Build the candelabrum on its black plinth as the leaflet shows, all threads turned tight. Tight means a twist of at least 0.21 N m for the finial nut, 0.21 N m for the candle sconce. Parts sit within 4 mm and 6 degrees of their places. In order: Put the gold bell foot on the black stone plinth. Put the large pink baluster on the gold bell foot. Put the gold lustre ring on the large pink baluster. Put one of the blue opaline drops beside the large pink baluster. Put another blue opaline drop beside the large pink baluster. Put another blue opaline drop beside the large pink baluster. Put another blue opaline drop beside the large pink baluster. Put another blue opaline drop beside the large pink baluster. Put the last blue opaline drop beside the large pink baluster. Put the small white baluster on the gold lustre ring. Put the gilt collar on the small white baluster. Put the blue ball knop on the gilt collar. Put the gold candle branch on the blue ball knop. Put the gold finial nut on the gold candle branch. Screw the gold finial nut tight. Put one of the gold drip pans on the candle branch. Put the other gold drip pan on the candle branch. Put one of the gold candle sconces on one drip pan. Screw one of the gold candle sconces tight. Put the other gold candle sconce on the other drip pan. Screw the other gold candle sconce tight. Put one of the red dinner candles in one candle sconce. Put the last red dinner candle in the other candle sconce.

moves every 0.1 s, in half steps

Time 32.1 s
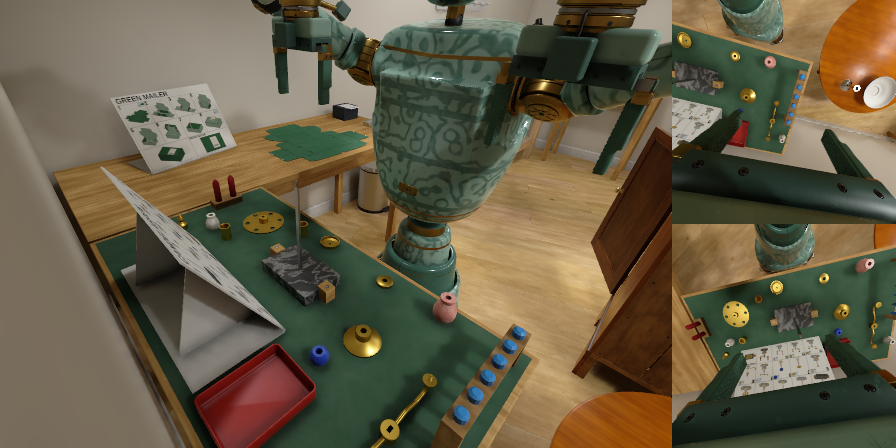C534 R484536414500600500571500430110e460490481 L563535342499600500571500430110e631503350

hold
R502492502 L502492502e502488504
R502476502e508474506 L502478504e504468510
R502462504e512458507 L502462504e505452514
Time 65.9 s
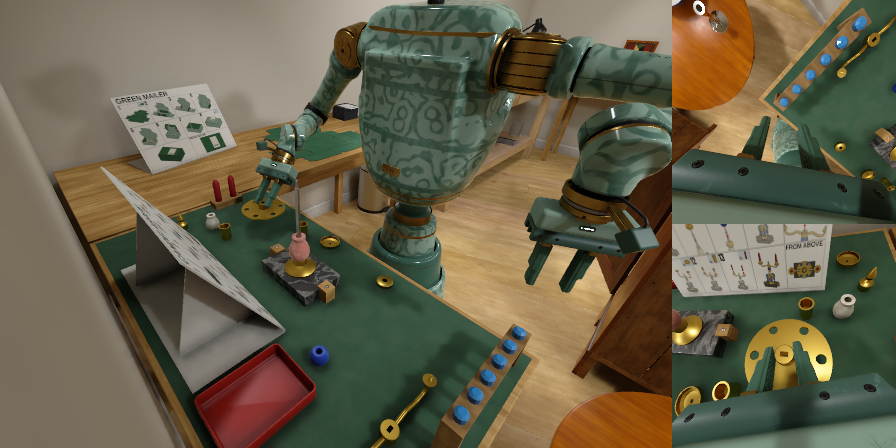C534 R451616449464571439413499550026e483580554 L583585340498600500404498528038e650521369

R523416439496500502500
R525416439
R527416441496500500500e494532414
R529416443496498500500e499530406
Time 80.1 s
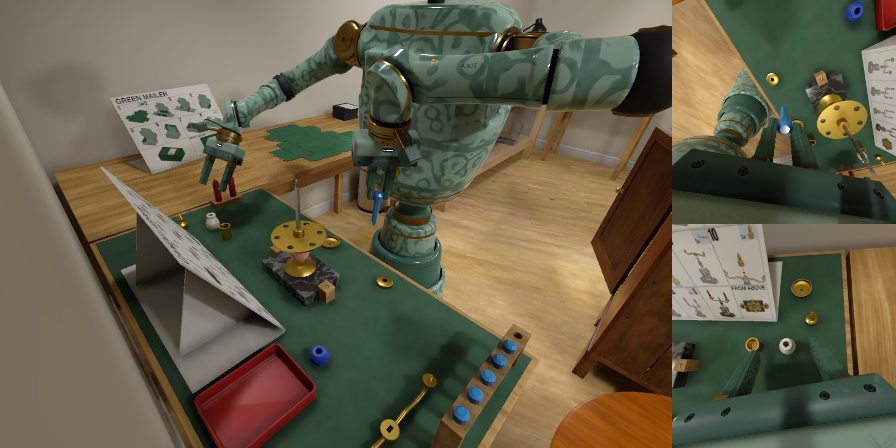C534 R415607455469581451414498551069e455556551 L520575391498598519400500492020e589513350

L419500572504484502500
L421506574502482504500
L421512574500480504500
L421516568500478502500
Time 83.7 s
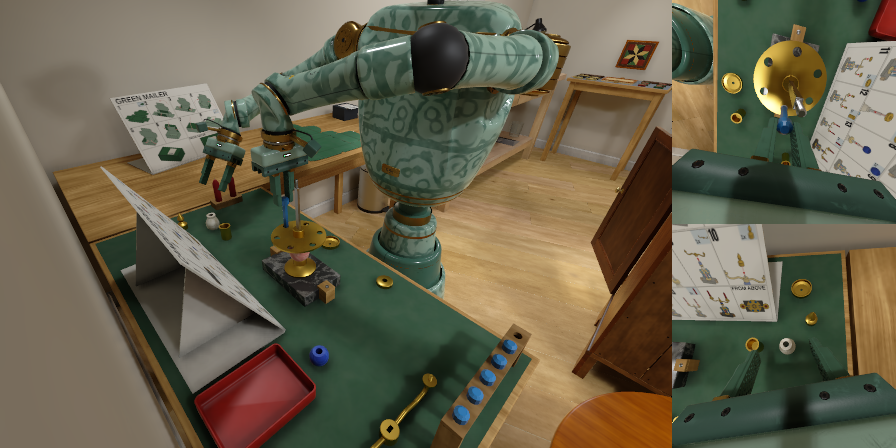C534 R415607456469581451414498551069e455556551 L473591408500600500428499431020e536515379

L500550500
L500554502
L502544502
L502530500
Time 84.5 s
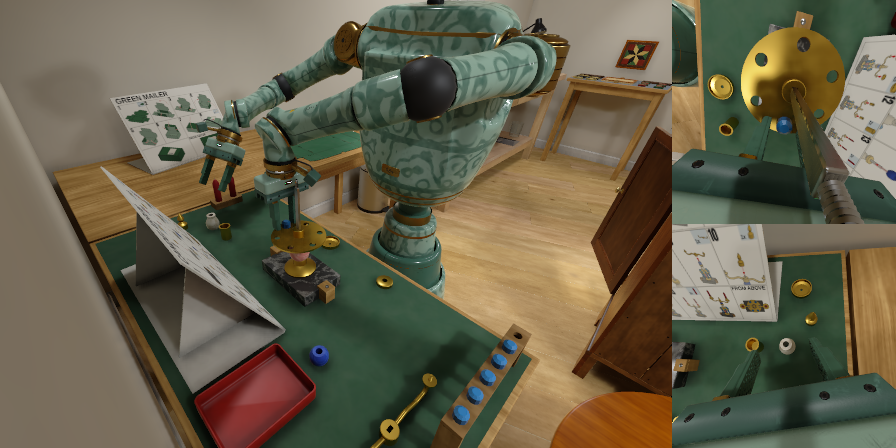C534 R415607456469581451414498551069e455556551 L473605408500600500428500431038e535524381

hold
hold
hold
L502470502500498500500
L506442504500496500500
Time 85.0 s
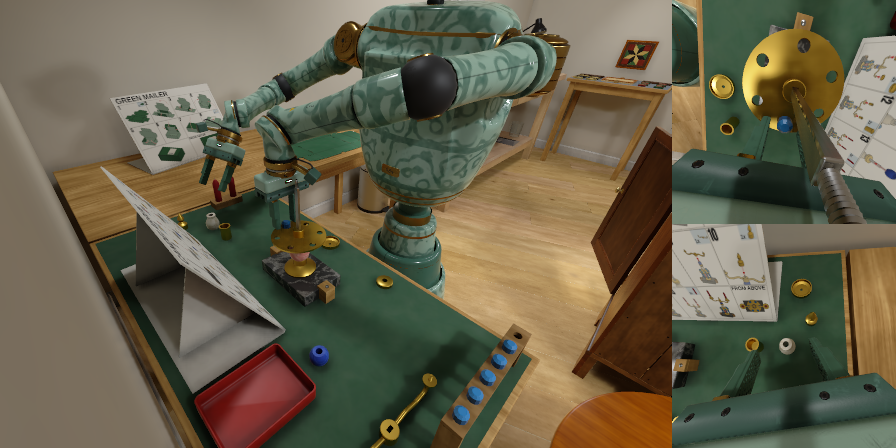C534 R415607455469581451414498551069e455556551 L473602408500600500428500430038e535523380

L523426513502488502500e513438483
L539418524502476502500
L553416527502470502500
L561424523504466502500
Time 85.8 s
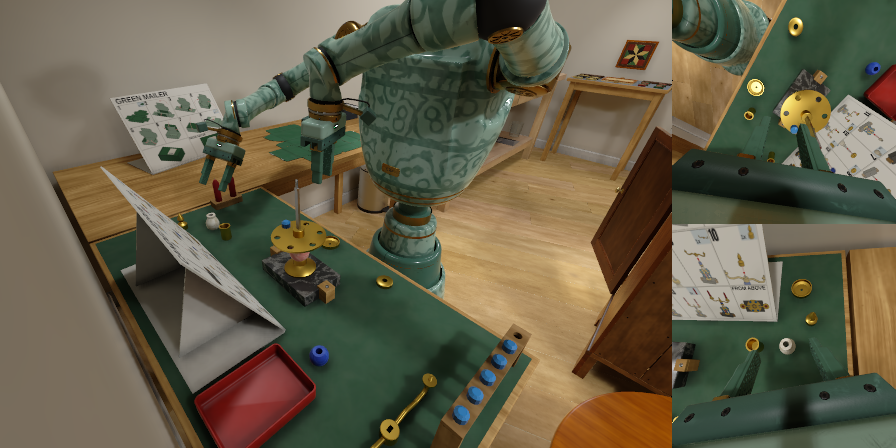C534 R415607456469581451414498551069e455556551 L496576408495600501461499408038e554495367

L579512428500476498500
L579516426500476498500
L579516426500476498500e588500462
L577518426500478498500
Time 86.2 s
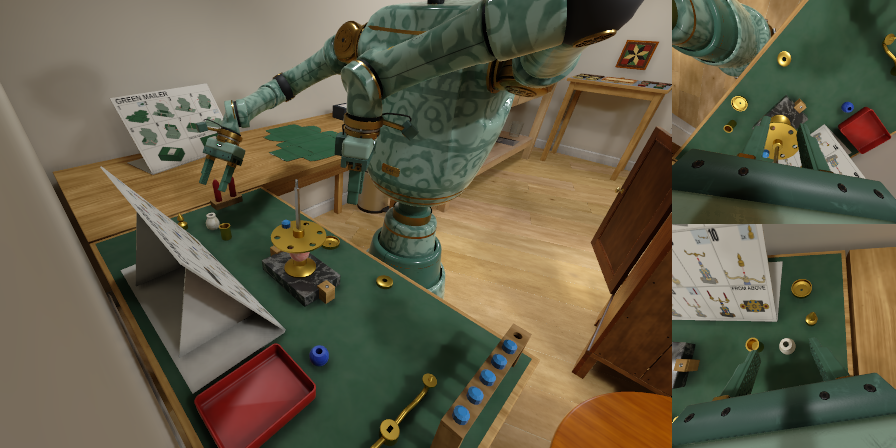C534 R415607456469581451414498551069e455556551 L513579392495600501479500402038e573495357

L577520426500480498500
L577520426500482498500
L577522428500482498500e597530481
L579524428500482498500e599542487
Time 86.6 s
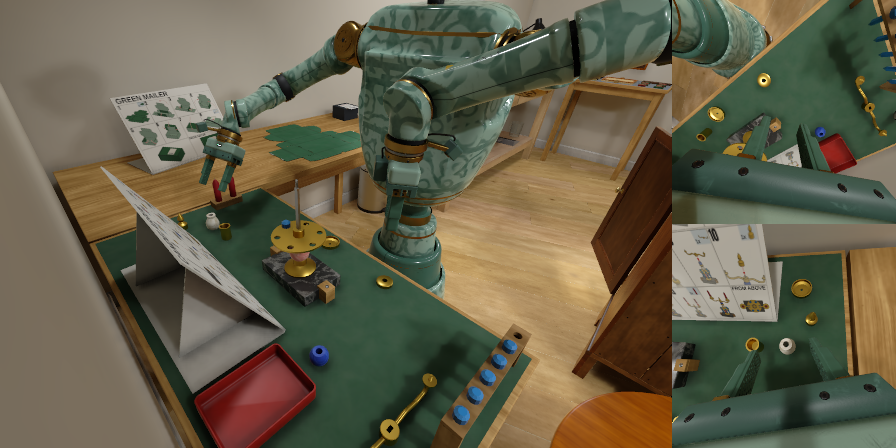C534 R415607456469581451414498551069e455556551 L530583375495600501494500400038e595500351

L579526428500484496500e602554491
L577526428498484496500e596550501
L577528428498484496500e587538510
Re500502500 L577528430500486496500e585540516
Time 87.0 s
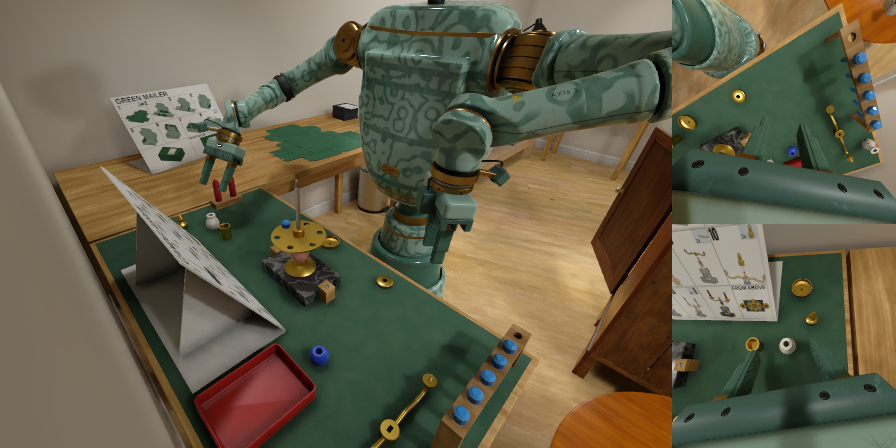C534 R415607456469581451414498551069e455556551 L547589360497600500506500400038e617510352

L577528428500486498500e581540522
L579528428498486498500
L579528428498486496500
L575526432500486496500
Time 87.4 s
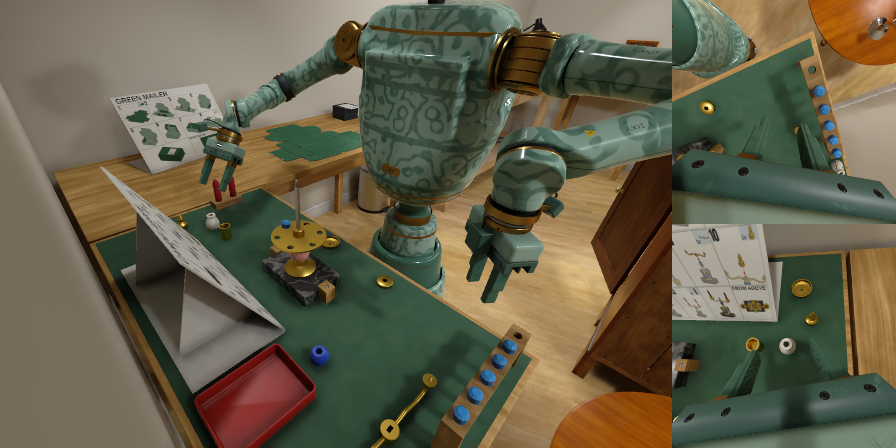C534 R415607456469581451414498551069e455556551 L564595344498600500517500401038e633517357

L565522441500488498500
L552518453500490498500
L531510472
L512504489498498500500
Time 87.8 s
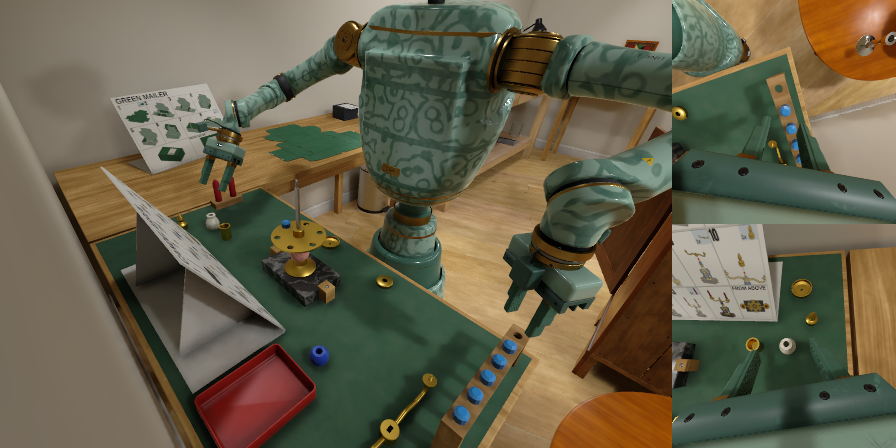C534 R415607455469581451414498551069e455556551 L575599334499600501524501403038e638520360

L502500496
hold
hold
hold
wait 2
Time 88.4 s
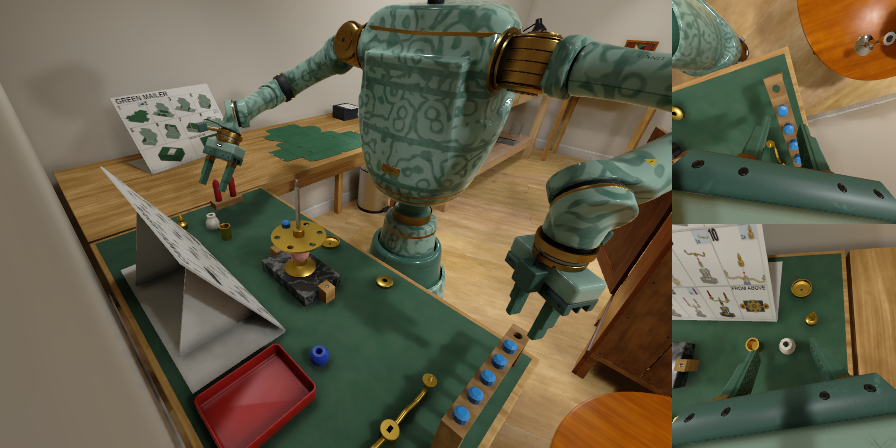C534 R415607456469581451414498551069e455556551 L575599333499600500524500403038e639520360

L498528502
L496558504
L498568502
L500562502500498500500
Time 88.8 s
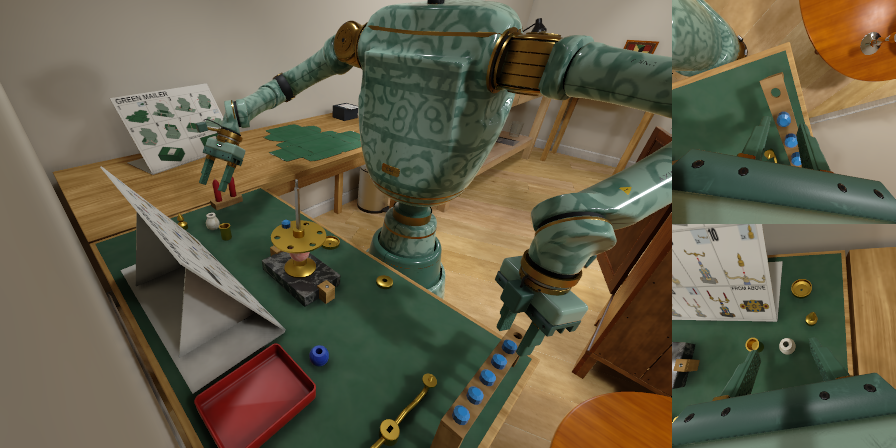C534 R415607455469581451414498551069e455556551 L575611333500600500524500403038e635521358

L500540502
L500516500498500500462
L500504500
L500502502
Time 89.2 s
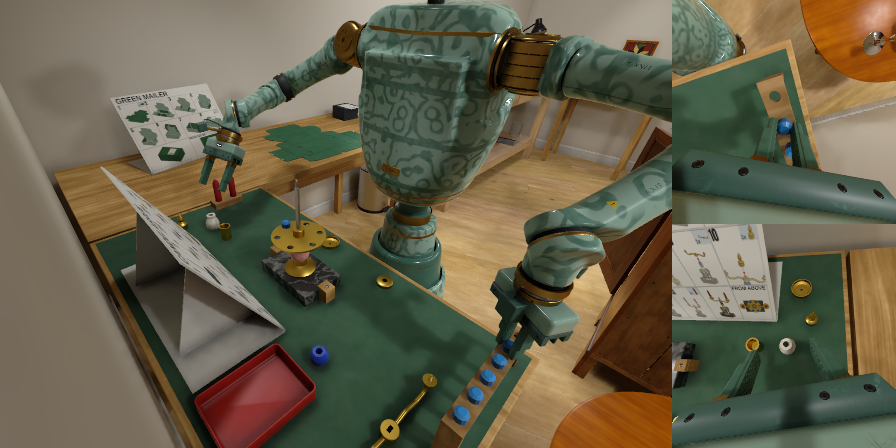C534 R415607456469581451414498551069e455556551 L575615333500600499525499403020e633523357

hold
hold
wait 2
L500474500
L500446500502500502500
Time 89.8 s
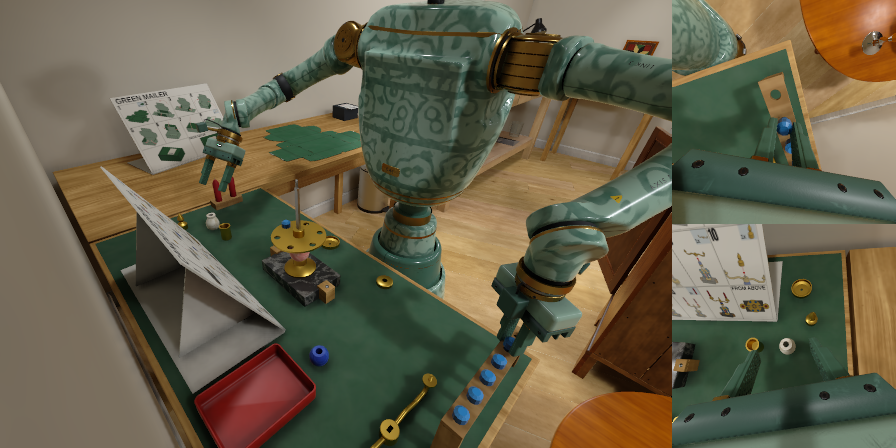C534 R415607455469581451414498551069e455556551 L575611333499600499525500403020e634522357

L502420500
L500410500
L494418504
L484436509500498502500
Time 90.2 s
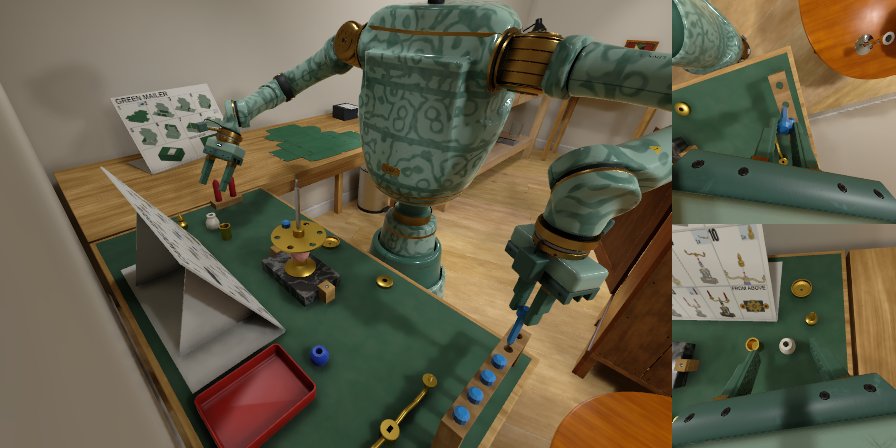C534 R415607456469581451414498551069e455556551 L574593334498600500525500403020e639520361

L461460518498498506500
L437482529497496512500
L418494538497494516500
L408496543497494516500
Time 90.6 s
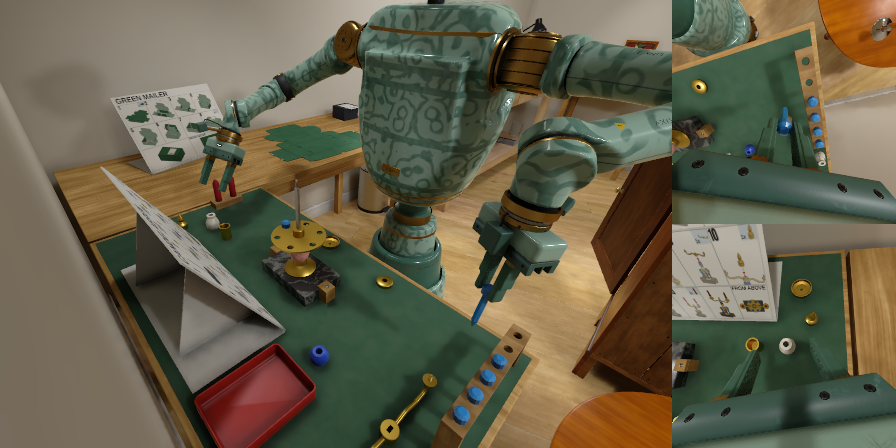C534 R415607456469581451414498551069e455556551 L559589340489599497528500404020e635518358

L408494543495494514500
L408492545497494512500e435482473
L408490547498496508500e423480474
L408488547498496504500e415484476
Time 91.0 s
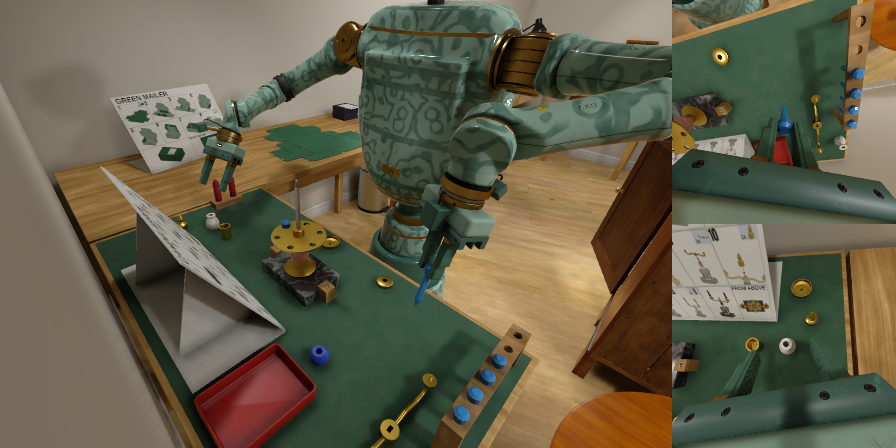C534 R415607455469581451414498551069e455556551 L538588350483598494532500405020e620515352

L410488546500496502500e407484482
L410488544500496502500e407484486
L410488546500496502500e402484495
L412488546e406488501
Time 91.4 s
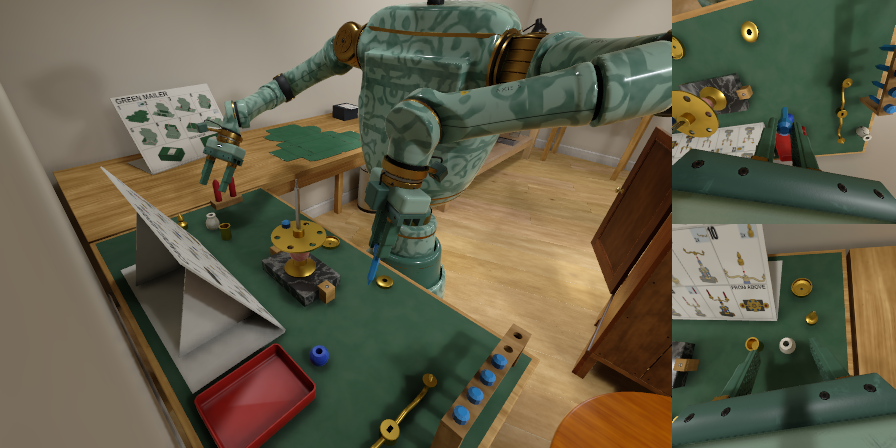C534 R414607455469581451414498551069e455556551 L518585361482598494535500406020e599512349

L410484544500496502500e404484509
L412490546e405490515
L410486544500496502500e405490523
L410488546500496502500e407492529
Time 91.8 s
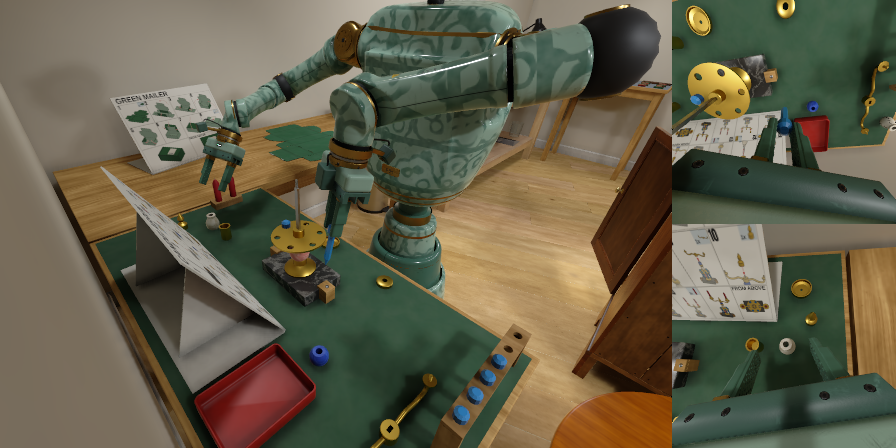C534 R415607455469581451414498551069e455556551 L498583371482598493538501408020e577509353

L412488548500496500500
L416490550500494498500
L421492558504492492500
L427496564505492488500
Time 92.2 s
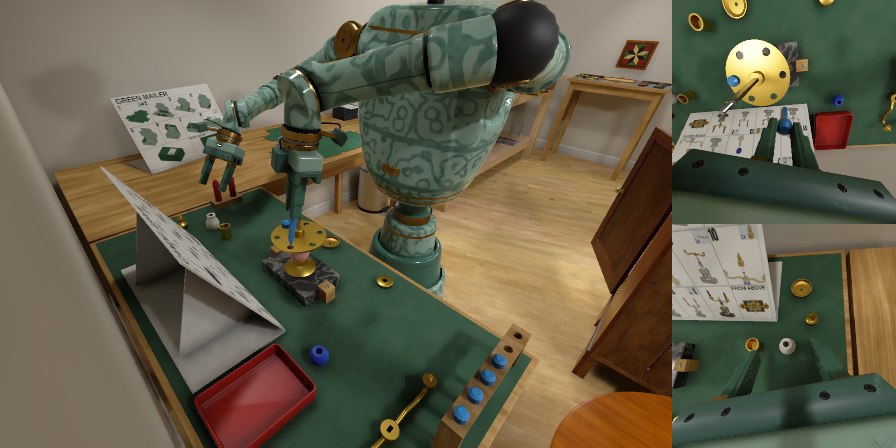C534 R415607455469581451414498551069e455556551 L479581383488599495543500410020e556508362

L437500565507490486500
L451502560507490486500
L470500544506492490500
L485500525504496494500
